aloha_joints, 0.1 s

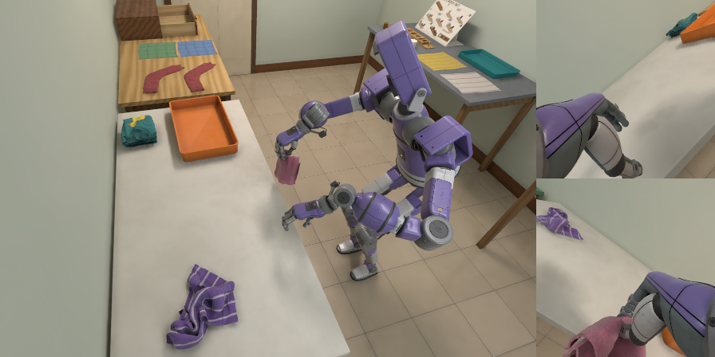R joints 88 25 -45 116 28 -106 52, 558 -75 167, 11 0 -99, 99 0 11, 2, tips 8 32 124, 21 47 125, 9 51 127, -13 49 123. L joints 86 57 -57 110 43 -58 41, 598 206 92, 20 -5 -98, -96 20 -21, 59, tips 15 -10 125, 21 -84 126, 4 -83 126, -13 -85 122. Torso joints 346. Base. Camera 942 838 1034, -23 -66 -71, -96 28 5
[1.499, 0.987, -0.988, 1.921, 0.747, -1.020, 0.718, 0.61, 0.015, -0.010, 0.125, 0.021, -0.084, 0.126, 0.004, -0.083, 0.126, -0.013, -0.085, 0.122, 1.543, 0.435, -0.786, 2.024, 0.485, -1.847, 0.911, 0.03, 0.008, 0.032, 0.124, 0.021, 0.047, 0.125, 0.009, 0.051, 0.127, -0.013, 0.049, 0.123, 0.346, 0.000, 0.000, 0.000]

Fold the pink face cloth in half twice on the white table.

[1.499, 0.989, -0.988, 1.923, 0.748, -1.021, 0.718, 0.62, 0.015, -0.009, 0.125, 0.021, -0.084, 0.126, 0.004, -0.084, 0.126, -0.013, -0.084, 0.122, 1.544, 0.434, -0.786, 2.025, 0.486, -1.850, 0.912, 0.00, 0.019, 0.068, 0.108, 0.019, 0.028, 0.115, 0.005, 0.039, 0.120, -0.011, 0.042, 0.119, 0.346, 0.002, 0.000, 0.000]
